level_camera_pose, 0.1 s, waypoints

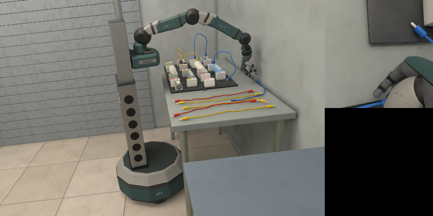R 545 500 1598, 56 71 -44, -46 70 55, 11, tips 15 28 124, 15 65 126, 6 43 74. Base. Camera 1371, -4 39 92, 100 10 0
R636625649556571456454570555011t500500500i500500500m500500500 B500500500

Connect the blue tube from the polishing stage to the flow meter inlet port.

R635621651550571451463569562015t500497500i500503500m500500499
